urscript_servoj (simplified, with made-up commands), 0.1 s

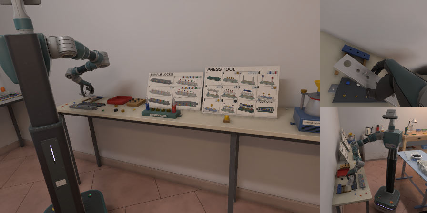R joints 68 43 -91 89 -139 94 -58, 577 -260 86, 1 0 -100, 34 -94 1, 46, tips 15 17 125, 24 78 125, 7 78 125, -10 42 56, -22 41 51. Torso joints 772. Base. Camera -1158 -160 457, 87 -38 -31, -42 -90 -8
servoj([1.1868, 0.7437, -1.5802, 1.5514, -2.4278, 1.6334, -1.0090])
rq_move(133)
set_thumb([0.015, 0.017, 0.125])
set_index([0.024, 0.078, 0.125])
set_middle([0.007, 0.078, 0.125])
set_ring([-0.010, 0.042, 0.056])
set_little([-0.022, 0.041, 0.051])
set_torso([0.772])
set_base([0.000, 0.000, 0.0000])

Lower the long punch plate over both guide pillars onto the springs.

servoj([1.1555, 0.7771, -1.5629, 1.7156, -2.3159, 1.8594, -0.6770])
rq_move(172)
set_thumb([0.018, 0.051, 0.114])
set_index([0.022, 0.059, 0.122])
set_middle([0.006, 0.060, 0.120])
set_ring([-0.011, 0.042, 0.057])
set_little([-0.021, 0.041, 0.051])
set_torso([0.773])
set_base([0.000, 0.000, -0.0001])
